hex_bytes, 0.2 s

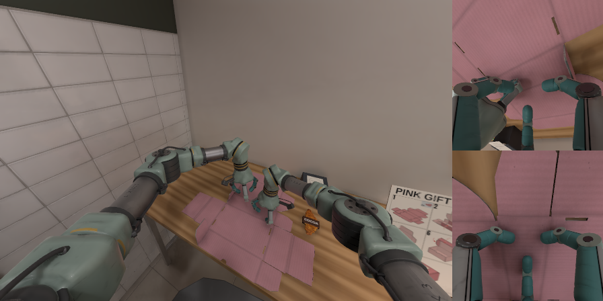R 182 624 443, 0 100 0, -86 0 -51, 45, tips 0 -31 133, 27 15 132, -27 15 132. L 90 539 489, 18 98 -10, -85 20 49, 48, tips 0 33 135, 27 -16 133, -27 -16 133. Base. Camera 1427, 0 52 85, 100 0 0

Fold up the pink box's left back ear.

82A877710800800800A218008008008008008008008008008C09DE7EB7E28097FFABC8007F37F5800800800800800800800800800
